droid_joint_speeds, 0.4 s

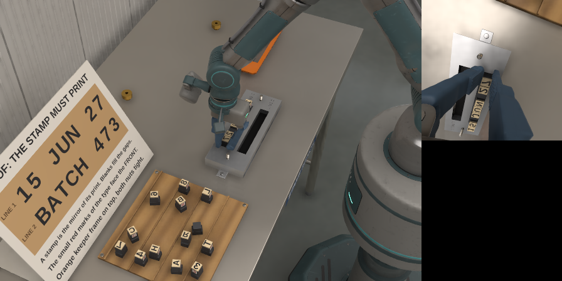R joints 3 31 117 -1 31 107, 507 -28 40, 1 -1 -100, 95 -33 1, 17. Torso joints 180. Base. Camera 446 913 1129, 6 -65 -76, -100 -10 0

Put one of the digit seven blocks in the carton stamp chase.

[0.00, 0.01, -0.01, 0.00, 0.01, 0.00, 0.64, 0.000, 0.000, 0.000, 0.000]
